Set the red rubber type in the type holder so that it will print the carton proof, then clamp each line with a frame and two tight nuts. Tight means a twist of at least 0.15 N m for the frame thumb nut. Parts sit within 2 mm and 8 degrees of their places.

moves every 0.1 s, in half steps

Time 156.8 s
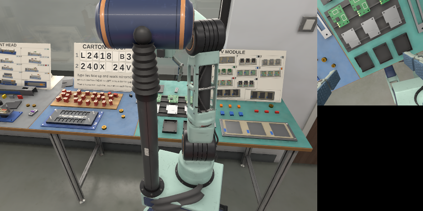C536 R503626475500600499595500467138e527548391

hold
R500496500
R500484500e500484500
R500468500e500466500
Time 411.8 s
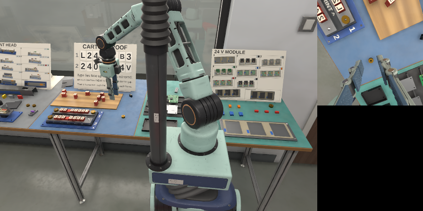C536 R442652484499600500532500595035e504538438

R624500508498522498500
R626500509500522498500
R626500509500522498500
R626500509498522498500
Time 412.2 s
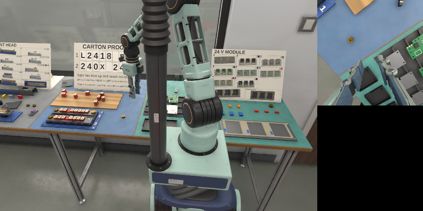C536 R469652486499600501547500588035e517530431

R624500508498522498500
R626500511500522498500
R624500508500522500500
R624500508498524500500
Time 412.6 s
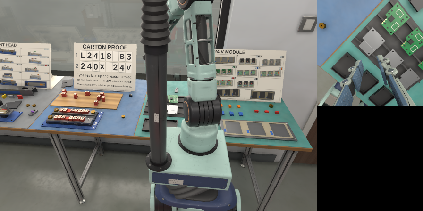C536 R496652487499600501561500579035e526526425

R626500509498524498500
R626500509500522498500
R626500509500522498500
R626500509500522498500
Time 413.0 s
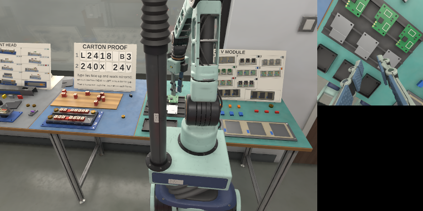C536 R524652489499600500574500567035e533525422

R624500508500522498500
R626500509500522498500
R624500508498522498500
R626500509498524498500
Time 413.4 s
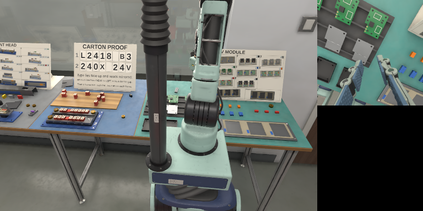C536 R551652491499600500585501553035e540526424

R624500508500524498500
R624500508500522498500
R624500508500522498500
R626500509500522498500
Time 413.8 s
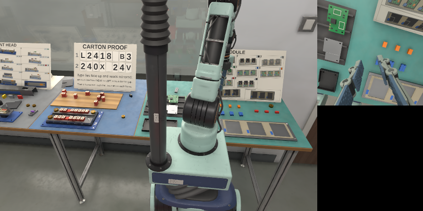C536 R578652493499600500593501538035e549529429

R626500509500522498500
R626500509500522498500
R626500509500524498500
R626500509502524498500
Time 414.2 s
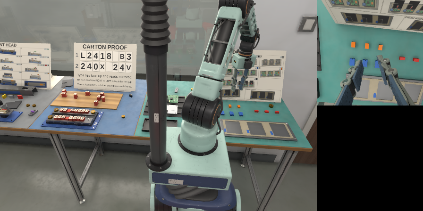C536 R606652495500600499598501521035e561536435

R624500508502522498500
R624500506500522498500
R622500508500522498500
R622500508502522498500
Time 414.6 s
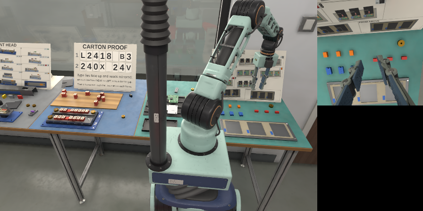C536 R633652496499600499600501504035e575547441

R620502508502522498500
R606514508500520498500
R586528508500516498500
R552550504
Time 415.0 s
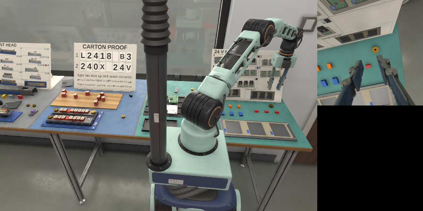C536 R656655498499600499599501489035e589565445

R524564503502504498500
R508556503
R502536502
R500516500
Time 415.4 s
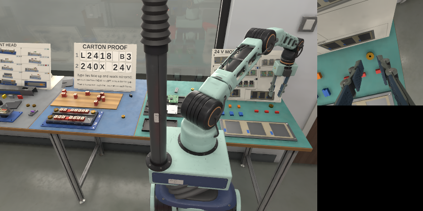C536 R659666498499600500599500487035e592572447

hold
hold
R498500500
hold
